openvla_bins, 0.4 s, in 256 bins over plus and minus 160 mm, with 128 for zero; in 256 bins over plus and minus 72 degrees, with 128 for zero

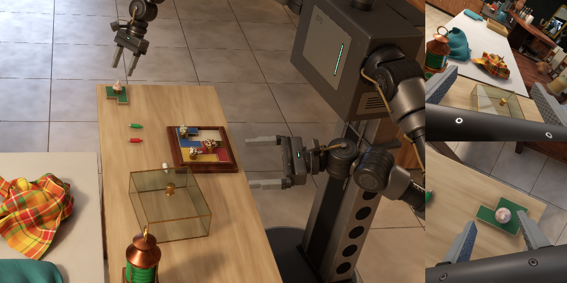R -305 -246 2120, -38 89 26, -75 -46 48, 61. L 92 50 1469, -100 5 2, -3 -78 62, 110. Base. Camera 1175, 13 -81 -58

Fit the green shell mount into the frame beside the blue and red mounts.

123 130 133 128 127 127 141 128 128 128 128 128 128 255 128 128 128
